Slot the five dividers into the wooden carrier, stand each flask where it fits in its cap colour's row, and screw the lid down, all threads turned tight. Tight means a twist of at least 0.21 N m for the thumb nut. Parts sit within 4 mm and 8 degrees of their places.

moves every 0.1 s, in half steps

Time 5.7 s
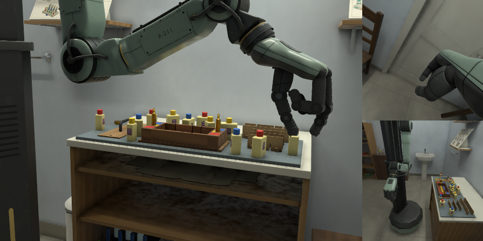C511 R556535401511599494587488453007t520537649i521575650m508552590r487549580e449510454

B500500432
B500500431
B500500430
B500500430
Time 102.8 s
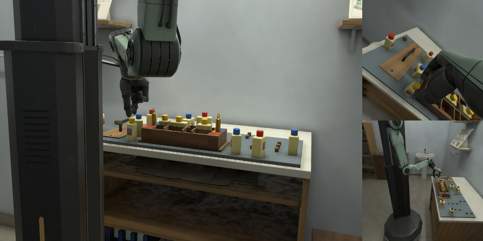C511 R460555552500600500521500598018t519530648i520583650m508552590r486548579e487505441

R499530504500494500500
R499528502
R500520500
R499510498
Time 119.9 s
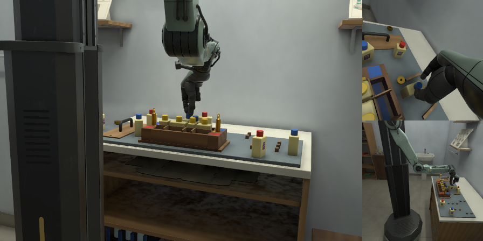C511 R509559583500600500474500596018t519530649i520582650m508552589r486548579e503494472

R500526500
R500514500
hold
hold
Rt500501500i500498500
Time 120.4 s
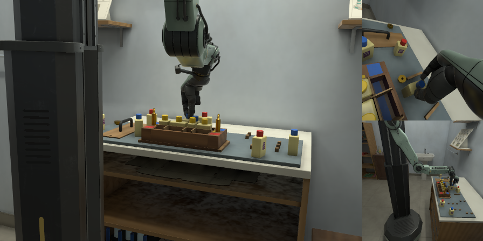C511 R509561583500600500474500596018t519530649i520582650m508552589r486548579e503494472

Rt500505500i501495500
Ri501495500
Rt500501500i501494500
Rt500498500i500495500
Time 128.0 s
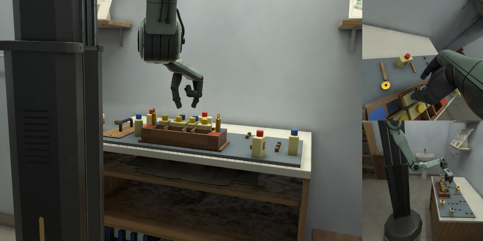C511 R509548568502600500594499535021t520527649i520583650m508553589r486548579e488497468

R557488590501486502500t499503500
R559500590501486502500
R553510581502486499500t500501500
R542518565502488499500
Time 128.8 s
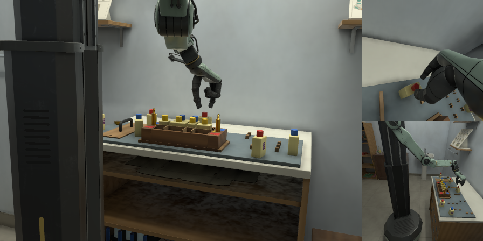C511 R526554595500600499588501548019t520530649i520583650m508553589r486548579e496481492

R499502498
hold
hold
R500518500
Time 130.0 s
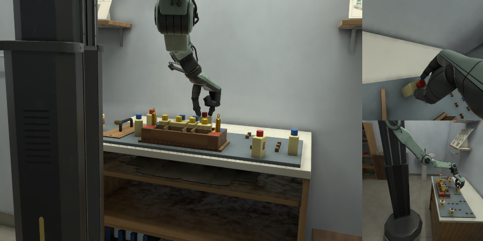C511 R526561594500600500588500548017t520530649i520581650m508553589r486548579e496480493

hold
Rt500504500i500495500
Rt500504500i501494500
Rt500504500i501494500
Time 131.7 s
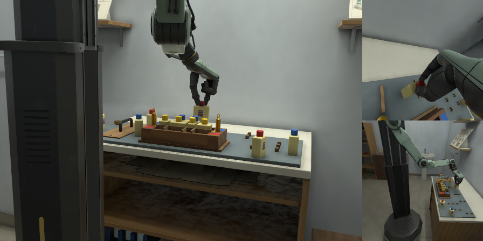C511 R522548588500600501589499546006t519537648i522571651m508553580r486550571e494488483

R464458435498506501500m500500497r500501497
R458458426498508499500m500501497
R453456415498508499500
R451460409498508501500r500501499
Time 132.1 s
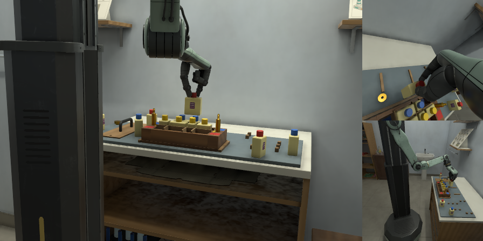C511 R513538571501600501591499542006t520537649i522571651m508554576r486550568e490496469

R449468408498508501500
R449478408496508501500
R450492414496508501500
R462516434
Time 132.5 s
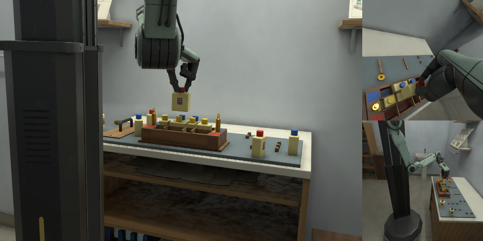C511 R501533551500600501593499537006t520537649i522571651m508554575r486551567e487502454

R476536457498504501500
R488542478
R496536493
R500518500498500501500
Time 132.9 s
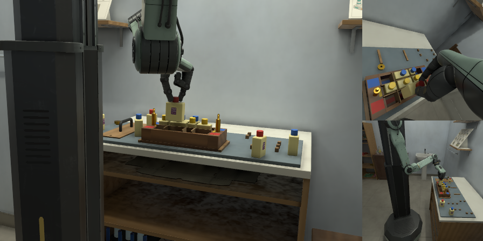C511 R498541545500600500594499535006t520537649i522571651m508554575r486551567e487503448

hold
hold
hold
R500500500
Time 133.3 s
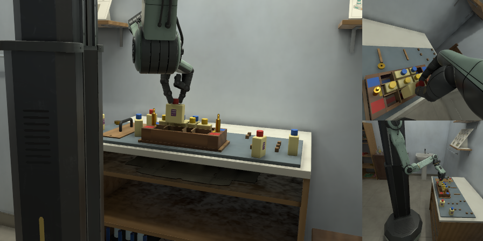C511 R498542545500600500594500535006t520537649i522571651m508554575r486551567e487503448

R500502500
R502508499
R504518499500502500500
R504528499502502499500
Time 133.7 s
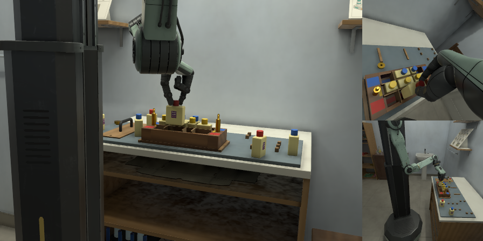C511 R498544545500600500594500534006t520537649i522571651m508554575r486551567e488504448

R502534499
R499538498
R499540498
R500538500
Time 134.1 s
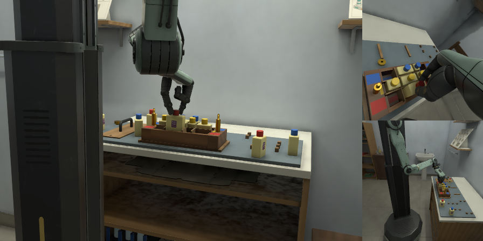C511 R498553545501600500594499534006t520537649i522571651m508554575r486551567e488504446

R502532499
R502526499
R499518498
R499508498
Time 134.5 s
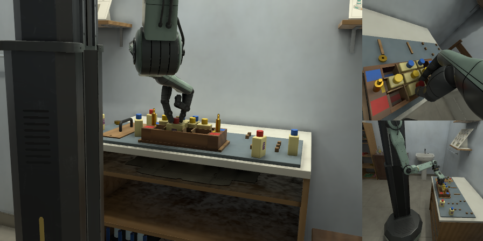C511 R499559545501600500594499534006t519537649i522570651m508554575r486551567e488504446

hold
R500504500
hold
Rt502512497i502489496
Rt501504499i501496499
Rt500499500i500501500
hold
Rt500499500i500501500
Rt500499500
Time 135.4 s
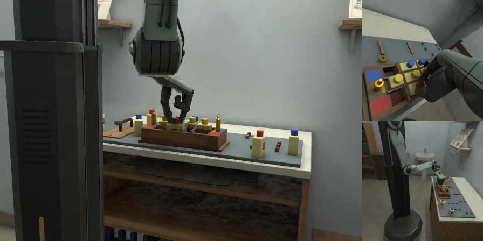C511 R498559545501600501594499534009t519535648i522572651m508554575r486551567e488504446

Rt500497500i499503500
Rt500493500i498509499m500498503r500499504
Rt501489500i498513499m500499505r500497507
Rt500489500i498512499m500499510r500497508
Rt501491500i500504500r500499507
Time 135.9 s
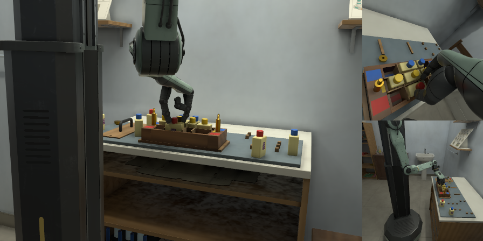C511 R499559545500600501594499534022t520527648i520584650m508553581r486549574e488504446

Ri500499500m500500504r500500505
Rt500502501m500500503r500500504
Rt500505501i500498501m500500503
Rt500507500
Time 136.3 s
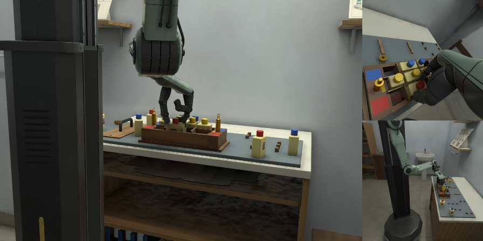C511 R499559545501600500594499534023t520525649i520583650m508552587r486548579e488504446

Rm500500503
Ri500499500
hold
R500496500
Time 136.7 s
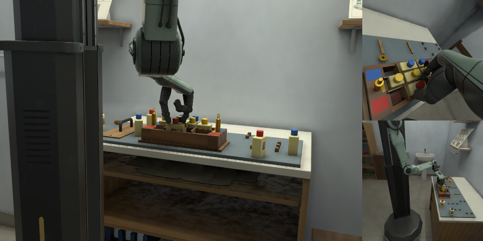C511 R498559545501600500594499534018t520529648i520582651m508552589r486548580e488504446

R500476500
R505456497500498500500i500500499
R530450488500488500500
R557458474498476501500i500501500
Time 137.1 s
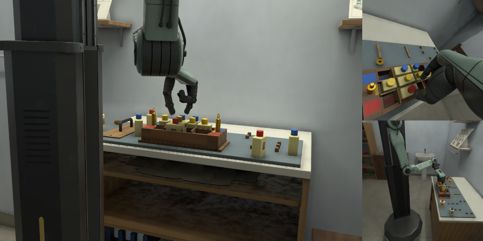C511 R503550543500600500592499540018t520530648i520581650m508552590r486548580e489504444

R580472464500466500500
R591482459500462500500
R589490460500462500500
R583496463501464498500
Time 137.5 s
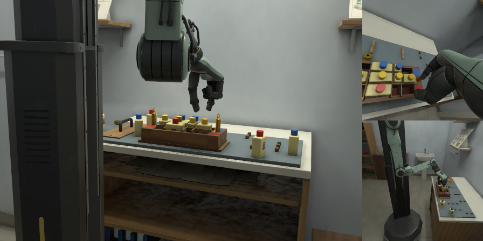C511 R522546535500600500576501565019t520530648i520582650m508552590r486548580e493506429

R578498465501468498500
R576500467502468499500
R576502467500468500500
R576502466499468498500
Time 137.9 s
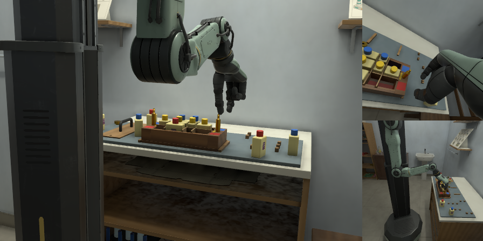C511 R539547527499600500557501582019t520530648i520582650m508552590r486548580e491506423

R576504467501468498500
R576508467499468498500
R574512468499470498500
R570516469499470498500
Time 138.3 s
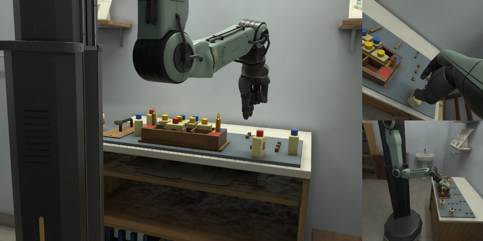C511 R556549520500600500536500593019t520530648i520582650m508552590r486548580e493506426

R559520474499474498500
R537524484499486498500
R516524492500494500500
R505512497
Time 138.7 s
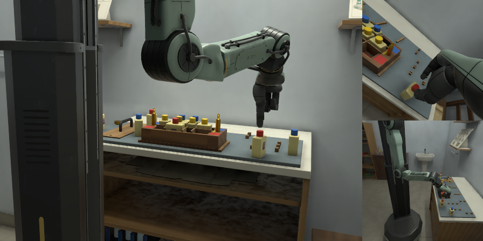C511 R563553517500600501526499597019t520530648i520582650m508552590r486548580e496506429

hold
R500500500498500499500
hold
R500500500500500500500
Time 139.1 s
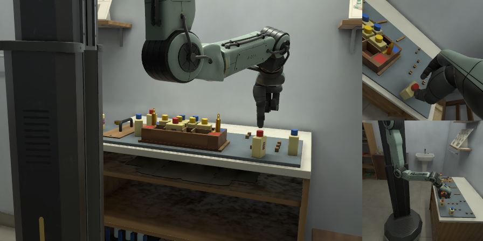C511 R563554517500600500526500597019t520530648i520582650m508552590r486548580e497506429

R498508501
R498524499500498500500
R499536498500496500500
R500534500500496500500
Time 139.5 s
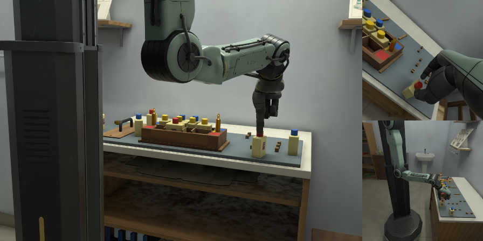C511 R563559517500600500524500597019t520530648i520582650m508552590r486548580e497506429

R500522500
R500510500
hold
hold
Ri500498500
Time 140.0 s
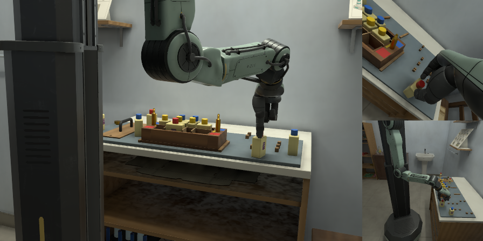C511 R563561517500600500523500597019t520530648i520582650m508552590r486548580e497506429

Rt499504500i500495500
Ri500494500
Rt500504500i501494500
Rt500503500i501494500
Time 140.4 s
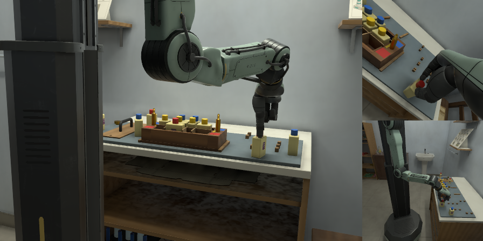C511 R563561517500600500523500597012t519534648i521577651m508552590r486548580e497506429

Rt500503500i500499499
Rt500503500
Ri501493498
Rt501505498i502490498m500500497r500500497
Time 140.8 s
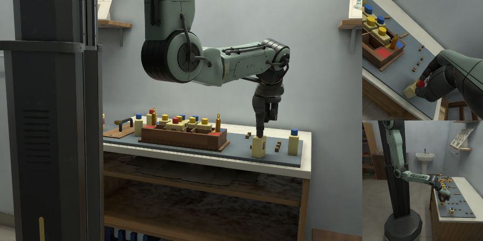C511 R563561517500600500523500597008t519536648i521573649m508552590r486548580e497506429

R500482500t501506498i502490498m500499496r500500496
R496460501t501507498i501492498
R484448508500514500500t501508498m500500496r500500496
R465450516500530500500t501510498i501492498m500500496
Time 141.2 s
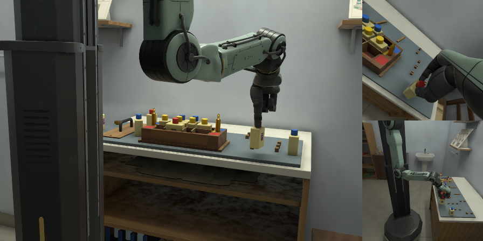C511 R561553518500600500531500595006t520536648i522571649m508552585r486548574e496506428

R454460521500538500500t501511497i501491497m500500496r500500497
R452468523500542500500t501512497i501489497m500500496r500501497
R453474525500542500500t502512497i502488496m500500496r500501497
R452478523500542500500
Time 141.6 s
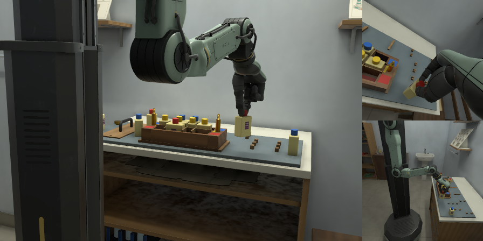C511 R550546523500600499559500581006t519537648i522571650m508552580r486549571e492506424

R454480522500542500500m500501497r500501497
R450480523501544502500
R447480526501546502500
R445482527500548500500m500501498r500502499
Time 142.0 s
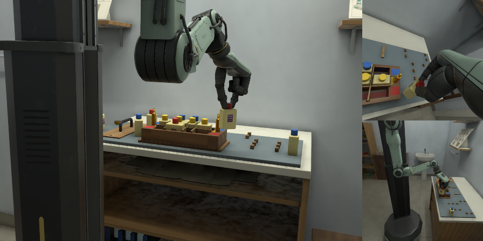C511 R538542528500600500583500555006t519537648i522571649m508553577r486550568e493506426

R444484529500550500500
R442488530499550502500
R441490528499550502500
R448494524499546502500
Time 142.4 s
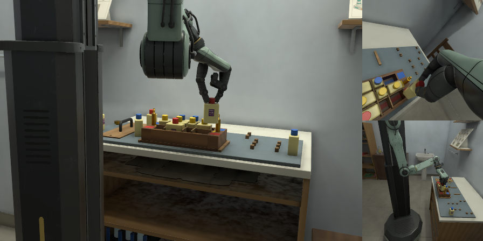C511 R526539534501600501598499520007t519537648i522571649m508554576r486552568e493505439

R458500519499538502500
R469510514498528501500
R480518509498518501500
R491516504499508502500
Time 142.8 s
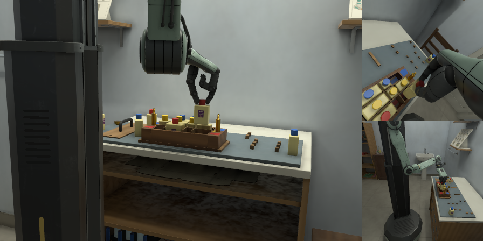C511 R520541537501600500600499500007t519537648i522571649m508554576r486552568e491504448

R496508501499502502500
R500500500
hold
hold
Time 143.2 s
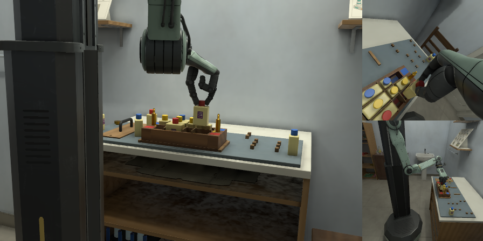C511 R519542537500600500600500500007t519537648i522571649m508554576r486552568e491503449

R502504499500504500500
R503510497502510499500
R503520497502512499500
R501530498499508498500
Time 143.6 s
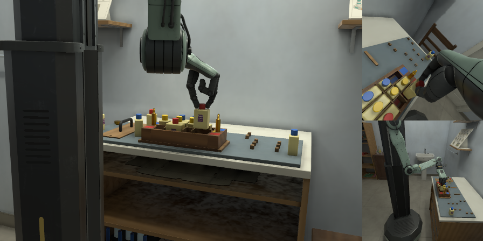C511 R520545537501600500600499493007t519537648i522571649m508554576r486552568e491503449

R500536500
R500542500500502500500
R499542498
R499536498
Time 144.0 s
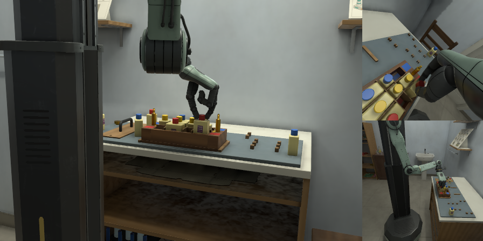C511 R520555537501600500600499492007t519537648i522571649m508554576r486552568e491503449

R500530500t503513497
R500522500
R500514500
hold
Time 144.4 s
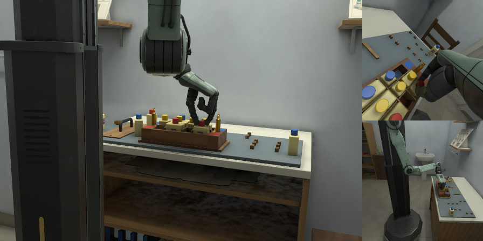C511 R520559537501600500600499492006t520537648i522571649m508554576r486552568e491503449

hold
Rt502508498i501492498
Rt500502499i500498499
Rt500499500i500501500
hold
Rt500499500i500501500
Rt500499500i500501500
Rt500497500i499503500
Rt500493500i499509500m500500502r500498504
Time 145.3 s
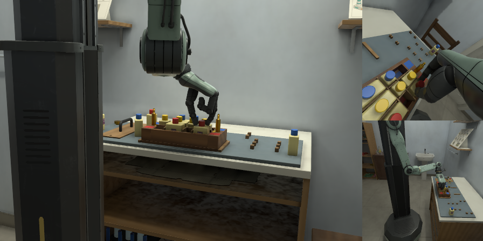C511 R520559537501600500600499492011t520533648i522574649m508554576r486552568e491503449

Rt500493500i498511500m500499509r500497507
Rt500497500i498511500m500500507r500497508
Rt500501500i499504500m500500507r500499507
Ri500499500r500500505
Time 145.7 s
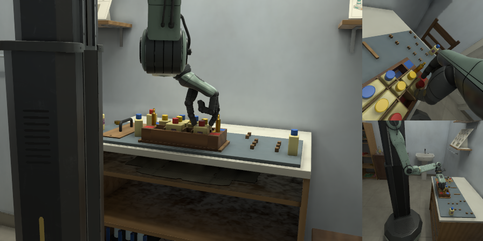C511 R520559537501600500600499492021t520529648i520585649m508553584r486549577e491503449

R500494500r500500503
R500472500m499500503
R508454498500498500500r500500501
R538452494500490500500m500500503
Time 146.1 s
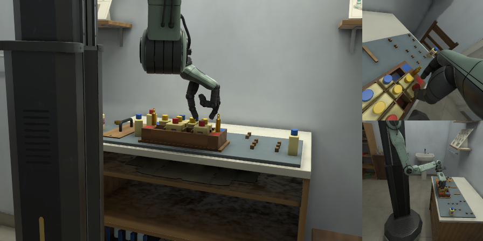C511 R522552537501600500600499494019t520530648i520583649m508553587r486549579e492503448

R571460487500482500500m500500502
R598472480500474500500m500500502
R614484478500470500500
R621490478500470500500
